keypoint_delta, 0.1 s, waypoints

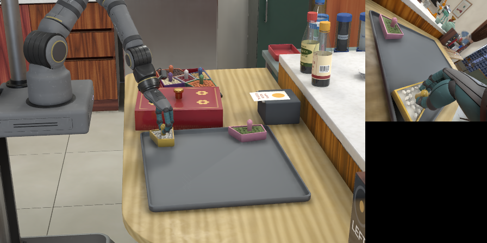R -64 696 1614, 0 100 0, 56 0 -83, 13, tips 13 26 105, 20 51 106, 5 53 105. Base. Camera 745, -1 39 92, 100 1 0

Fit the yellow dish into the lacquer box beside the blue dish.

R500500500504499494497499505t500504500i500496500m500496500 B500500500
